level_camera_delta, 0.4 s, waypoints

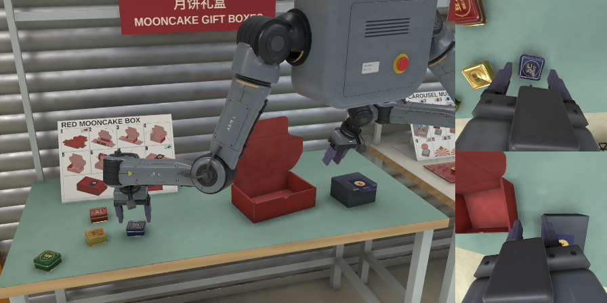R 362 626 1458, -32 91 27, 85 15 51, 41. L -300 719 1231, -1 97 24, 100 1 4, 76. Base. Camera 775, 0 37 93, 100 1 0

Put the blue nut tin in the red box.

R500500500 L502533501499504500508 B500500500
